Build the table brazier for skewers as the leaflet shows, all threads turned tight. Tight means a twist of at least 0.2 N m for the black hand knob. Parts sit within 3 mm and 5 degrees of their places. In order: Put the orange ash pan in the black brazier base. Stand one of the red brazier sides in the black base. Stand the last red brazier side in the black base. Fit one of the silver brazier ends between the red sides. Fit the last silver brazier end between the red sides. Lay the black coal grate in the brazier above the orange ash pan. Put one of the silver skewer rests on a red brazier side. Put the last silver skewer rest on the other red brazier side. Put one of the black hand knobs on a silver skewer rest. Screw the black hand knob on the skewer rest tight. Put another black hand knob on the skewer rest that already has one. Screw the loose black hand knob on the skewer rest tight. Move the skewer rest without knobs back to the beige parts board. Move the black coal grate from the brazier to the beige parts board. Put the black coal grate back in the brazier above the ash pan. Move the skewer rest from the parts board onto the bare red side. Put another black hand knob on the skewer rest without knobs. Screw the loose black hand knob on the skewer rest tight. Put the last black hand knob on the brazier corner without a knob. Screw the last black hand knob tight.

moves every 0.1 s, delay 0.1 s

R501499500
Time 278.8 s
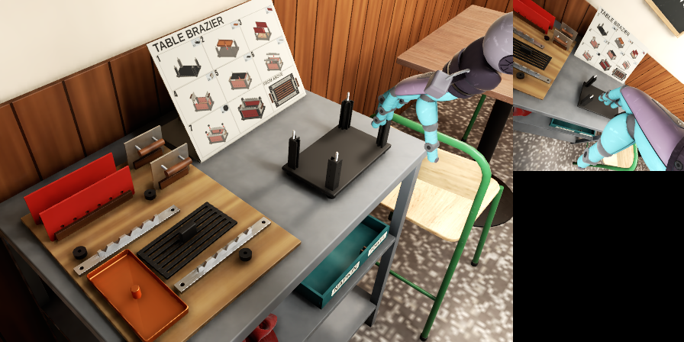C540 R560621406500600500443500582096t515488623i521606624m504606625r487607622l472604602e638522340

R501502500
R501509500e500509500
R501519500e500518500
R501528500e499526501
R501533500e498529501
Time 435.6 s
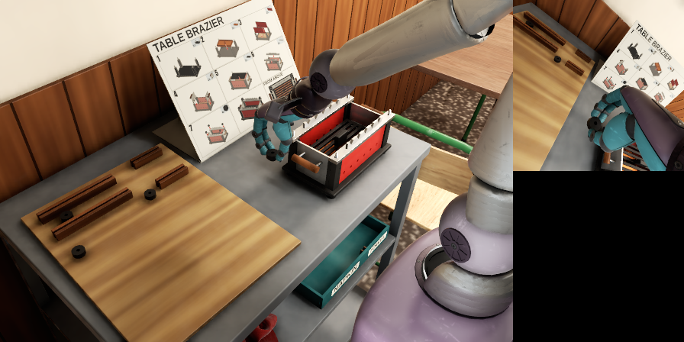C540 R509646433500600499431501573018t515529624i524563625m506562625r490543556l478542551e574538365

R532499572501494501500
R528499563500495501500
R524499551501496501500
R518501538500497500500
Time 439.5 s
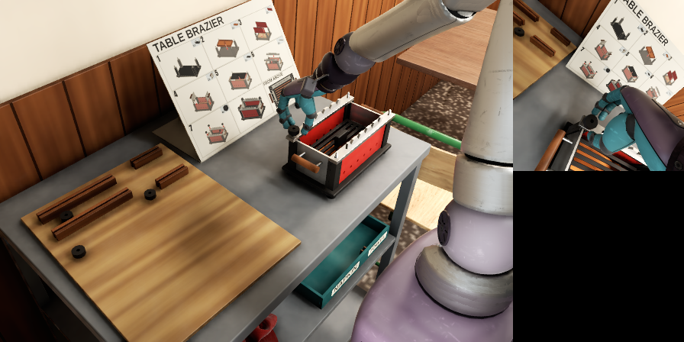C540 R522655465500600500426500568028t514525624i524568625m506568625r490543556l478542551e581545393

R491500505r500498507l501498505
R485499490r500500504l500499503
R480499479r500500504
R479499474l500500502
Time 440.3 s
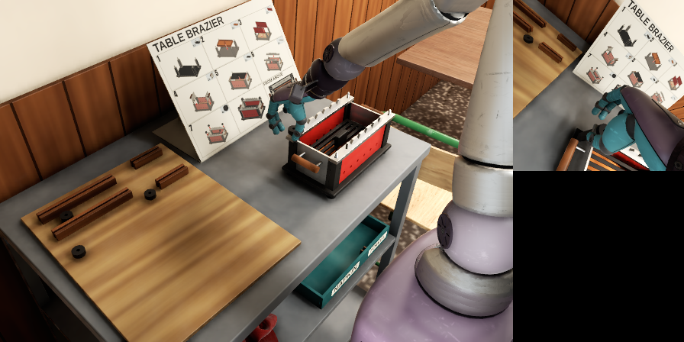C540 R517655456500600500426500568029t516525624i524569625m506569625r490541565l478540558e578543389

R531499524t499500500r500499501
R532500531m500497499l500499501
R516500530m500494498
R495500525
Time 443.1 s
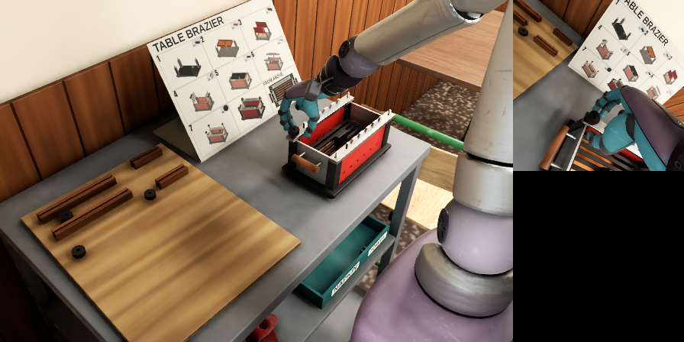C540 R524656462500600500426500567032t515525624i525574626m506570625r490540566l478539560e583545392

R480500509i499496500m500499500
R474499492i500499500
R475499480
R478499474
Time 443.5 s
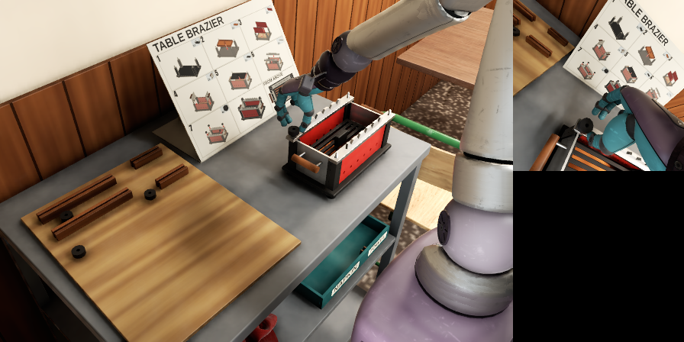C540 R519656466500600500426500568030t513523624i524568625m506568625r490540566l478539560e581546395

R488499468t505503500
R501500468t507508500
R516500485t504506500
R526500506t501501500
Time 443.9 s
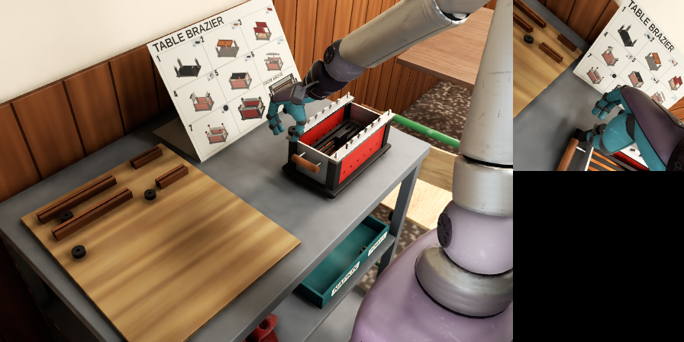C540 R517656456500600500426500567028t516526624i524569625m506568625r490540566l478539560e579543390

R531499524t499499500
R532500531t499499500
R516500530m499494498
R495500525
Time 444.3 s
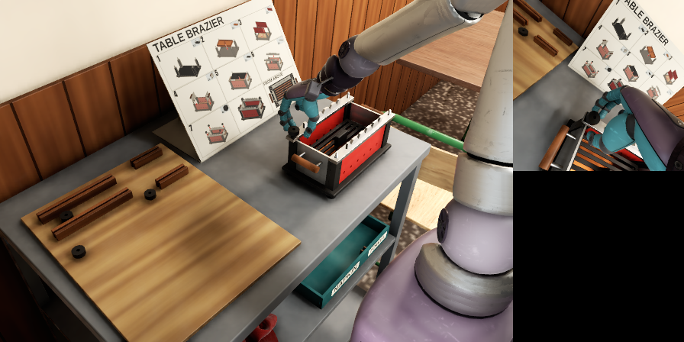C540 R524656464500600500426500567030t515525624i524571626m506569625r490540566l478539560e585545393

R480500508m500500499
R474500492m500501500
R475499480
R478499475
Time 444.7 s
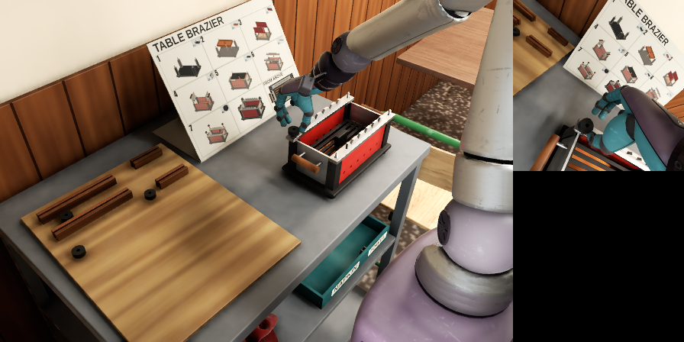C540 R519656465500600500426500568031t510523624i524569625m506569625r490540566l478539560e580546395

R488499468
R501500467t508507500
R516500484t505506499
R526499506t501502500
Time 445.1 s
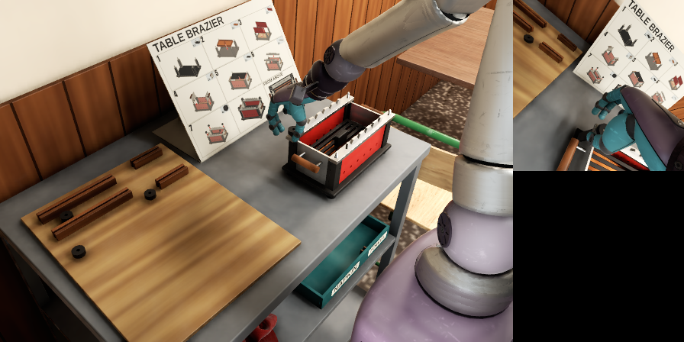C540 R517656456500600500426500567029t516525624i524569625m506569625r490540566l478539560e579543390

R531499524t499500500
R532500532
R515500530m499493499
R495500525m500497500
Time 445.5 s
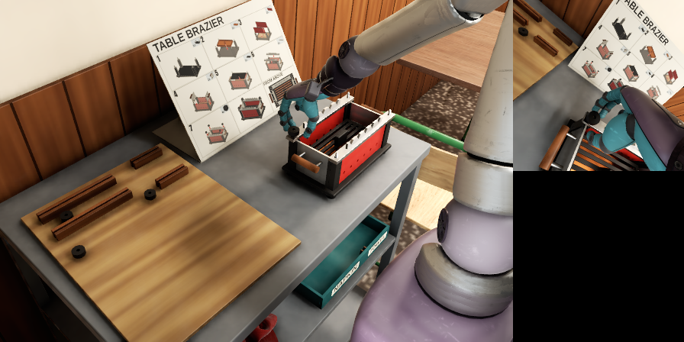C540 R524656462500600500426500567031t515525624i525573626m506570625r490540566l478539560e584545392

R480500508m500499500
R475500492m500501500
R476499480
R478499475
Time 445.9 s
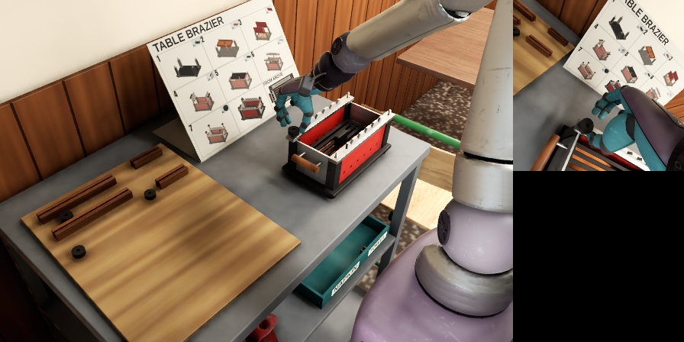C540 R519656465500600500426500568031t510523624i524569625m506569625r490540566l478539560e580546395

R487499468
R500500467t508507500
R516500484
R526499506t501501500
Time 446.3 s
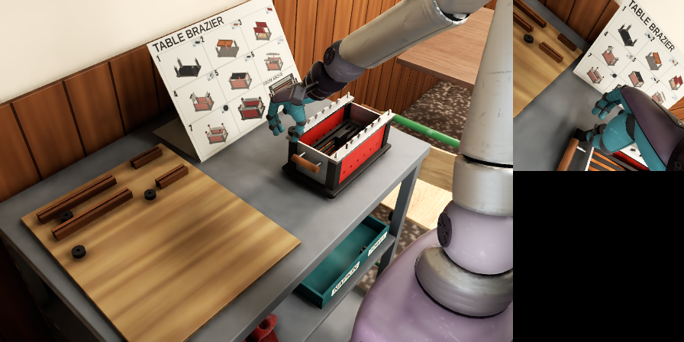C540 R517656456500600500426500567029t516525625i524569625m506569625r490540566l478539560e579544390

R532499524t499500500
R534500531
R529500524m499494499
hold
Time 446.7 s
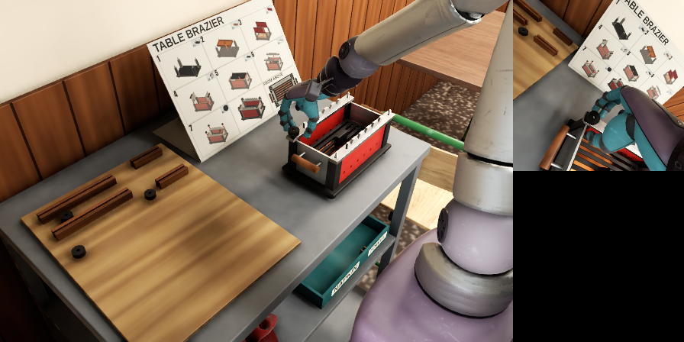C540 R525656463500600500426500567031t515525625i525573626m506569625r490540566l478539560e586545393

R509500505i499495499m500499500
Ri500499500
hold
hold
R488499506
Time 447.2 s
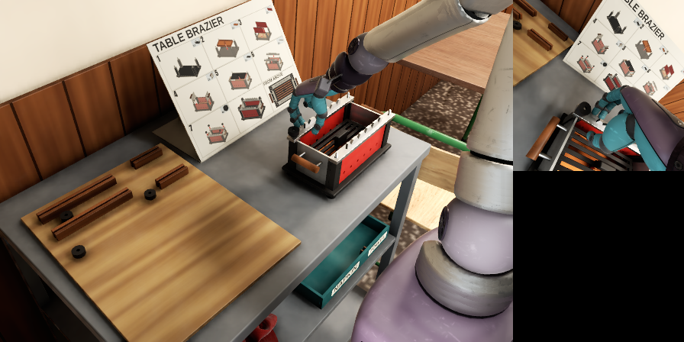C540 R527656465500600500426500567029t515525625i524569625m506569625r490540566l478539560e587546394

R476498510
R470498503
R472499490
R475499480
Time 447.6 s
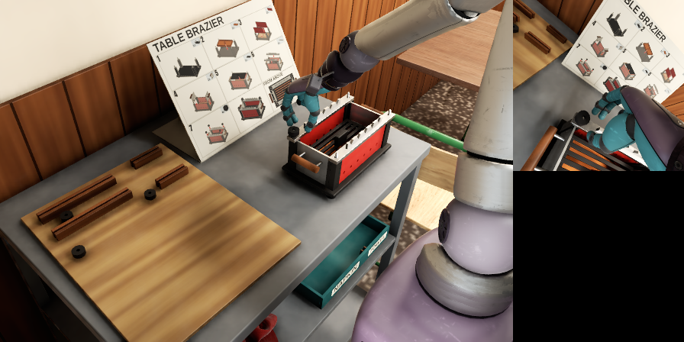C540 R522656467500600500426500567029t515525625i524569625m506569625r490540566l478539560e583546396

R477499474
R487499468t506502500
R500499467t509507500
R516500484t505507499
